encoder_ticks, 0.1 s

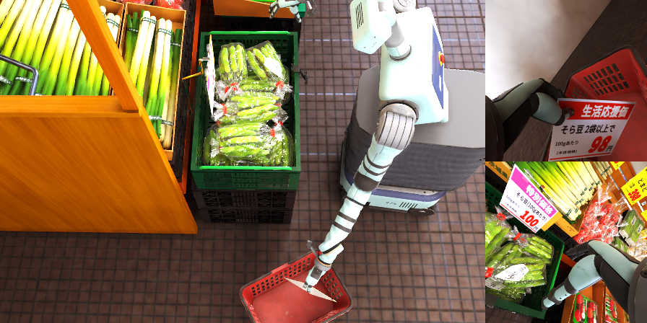R joints 139 79 -80 127 -131 107 -129, 548 -154 880, 0 0 -100, 99 -11 0, 81, tips 13 -10 103, 18 89 104, 3 90 105. L joints 32 6 78 62 3 -18 8, 339 638 295, 12 21 -97, -31 -92 -23, 0, tips 12 -37 102, 17 -44 104, 2 -43 105. Torso joints 22. Camera 463 981 2228, 10 -39 -92, -99 -16 -4
3632,2943,1142,3489,555,3266,580,81,13,-10,103,18,89,104,3,90,105,2409,2114,2938,2753,2087,1846,2135,0,12,-37,102,17,-44,104,2,-43,105,22

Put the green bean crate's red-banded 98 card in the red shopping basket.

3633,2943,1142,3489,555,3267,579,81,13,-10,103,18,89,104,3,90,105,2430,2162,2963,2606,2029,1964,2116,0,13,-59,90,16,-24,93,5,-31,98,22
